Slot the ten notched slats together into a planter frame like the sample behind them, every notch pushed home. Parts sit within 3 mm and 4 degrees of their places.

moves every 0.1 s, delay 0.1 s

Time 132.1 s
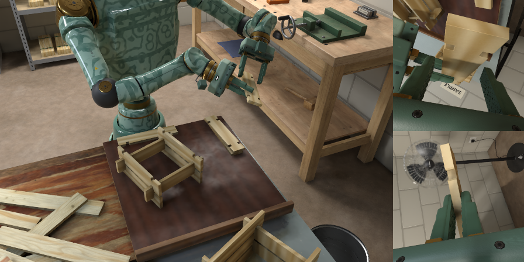C538 R544656498587532462463593493010e432650488 L544654519474561426593537498061e553652625

R493499498502502503500 L504487516
R486499495504505507500 L504489515
R480502488506509511500 L501493513
R477506482508511515500 L496498512501499499500
R471510474509513518500 L492504510501497497500
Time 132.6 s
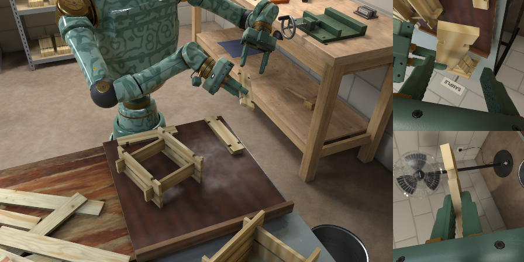C538 R536657493577547457450586505010e431650487 L545650526475562426593536498061e555648632

R465512467510515519500e496494494 L489510508502494495500
R460514461510515519500e491493491 L485517507503492494500
R457515458510514519500e488492489 L481522505504491493496
R456516457510514518500 L479525504504491493500
R455515457509513518500 L477527503503492493500
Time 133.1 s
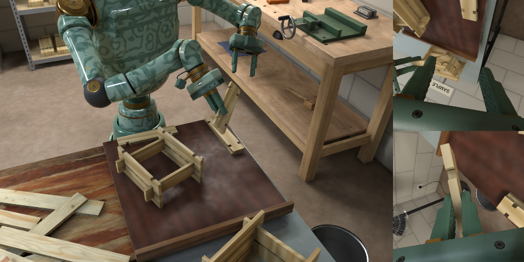C538 R516665474544576452429562533010e426647483 L537659530492568427596526514057e553652635

R454514457509513518500 L476530502503492493500
R454513458509513518500 L474532501503492494500e481526489
R454512460509514518500 L473534500504491493500
R454512463510515519500 L473536500504490492500
R456510467510515519500 L475536500504490492500
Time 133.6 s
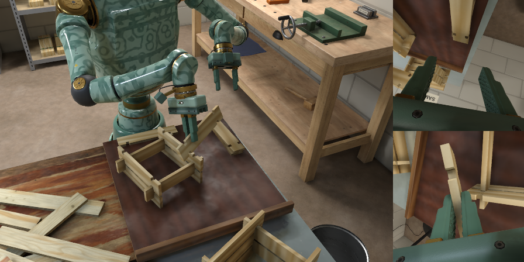C538 R495671454510591459424534556010e420642478 L525675530510571431595514528057e545662631

R459509471510514519500 L477535501504490492500
R464510476509513517500 L480533501503492493500
R470511481507511515500 L483531500503493495500
R481513488504506509500 L489525500502496497500
R490513493501502504500 L495519501
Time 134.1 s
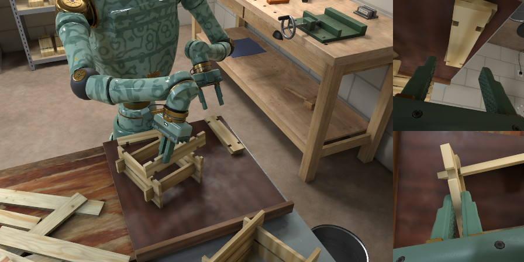C538 R476677440473593476434501575010e422635476 L514692530528573438590501543057e530676625

R496509498 L499510501
L500503501
hold
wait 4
R499499500 L499500501
hold
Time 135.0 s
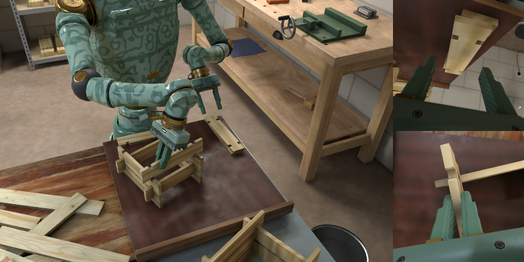C538 R475681439472593476435500576010e422636476 L514696530529573438590501543057e528677626

hold
hold
R502500502 L504506497
R504501502 L508514493499499500500
R504502502 L509518490
R502502501 L508518490
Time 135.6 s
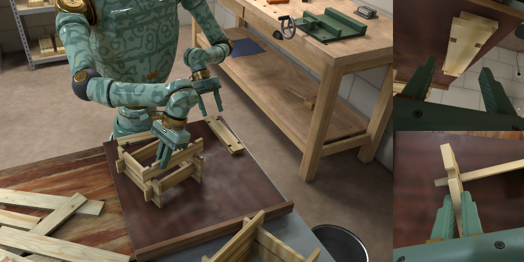C538 R476681440472593476435500576010e423636477 L516700528530573438590501544057e529676626

R500503501 L505516493e503497497
R499505500 L503512496e503498498
R500507500 L501508498e501499499
R500509501 L500505499
R500508501
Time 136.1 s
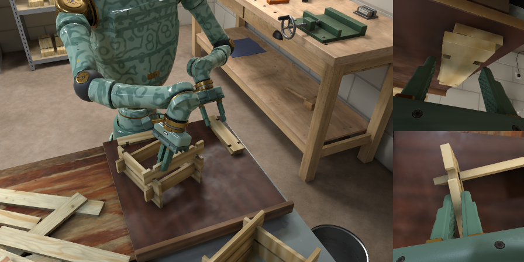C538 R476684440472593476435499576010e424638477 L518707525530573438590501544057e530676625

R499507501
R500506500
R500505500
hold
hold
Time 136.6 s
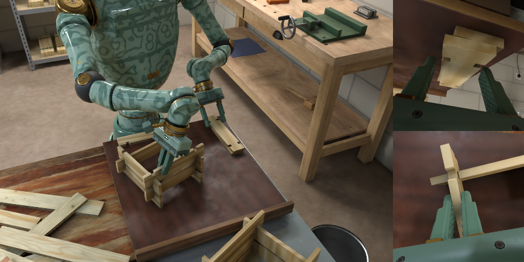C538 R476687440471593476435500576010e424639478 L518707525530573438590501544057e530676625

hold
R500501500501499499526 L500500500500499500460
L500500500500499500460
R499501500500500499500 L500499500500500500460
L500499500500500500490
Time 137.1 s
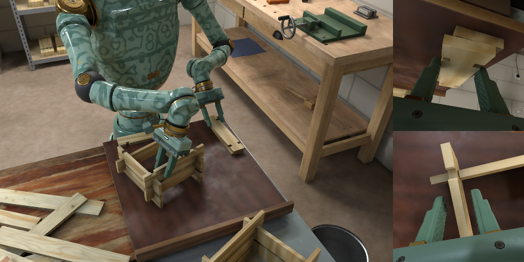C538 R476687440472593476434499575036e424639478 L518707525530573438589501545045e529676625

R499494502 L499494500500500500490
R500483503 L498484499500500500490
R500472509499498497500 L495471496500503503500
R501464518497494493500e477486487 L490460491500506509500e510492485
R501460528495490488500e467483485 L485453487500510515500e516487479
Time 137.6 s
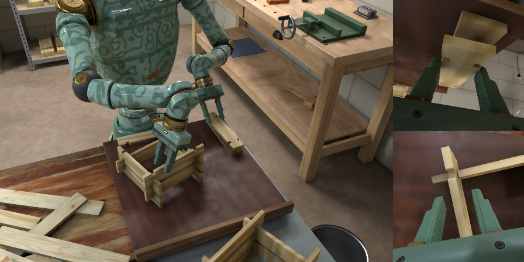C538 R476679442476594474433503574036e418636475 L516699524526574438591504542045e531675622

R502460536494488485500 L482449484501513519500e519482475
R502461542493487484500 L479447483500515521500e520478473
R503460546493487484500 L478446483500515522500e519476472
R504460548494487484500 L478447484500515522500e516476471
R505460549494486483500 L479447485500515522500e513476471
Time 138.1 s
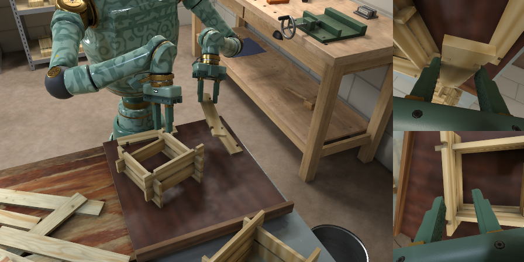C538 R477661460505592461423529557036e405631471 L507675516488577437592532522045e539666611

R506463547494486483500 L480450486500515522500e509478474
R507467543494486483500 L481454488500516522500e504482476
R508475536494488486500 L483462492500515522500
R508484526496491490500 L487472495500513520500
R509493517498495494500 L491482497500511516500
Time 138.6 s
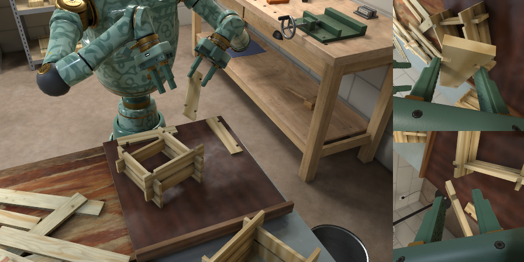C538 R480643483541580456425557533036e402628470 L497651510444564448575566498045e543656597

R509502509499498497500 L495490499500508511500
R506505504 L497495500500504506500
hold
L499500501500500501500
R500499501
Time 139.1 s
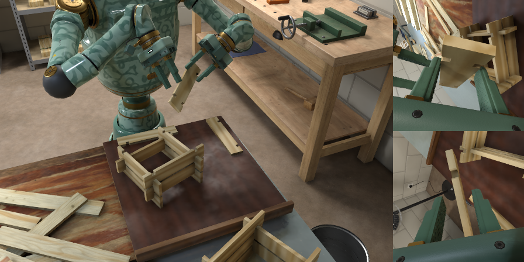C538 R483643487547577457427562529036e405631471 L495645509427552456562578490045e542655594

hold
hold
R504506498
R507512497499499501496
R509515497
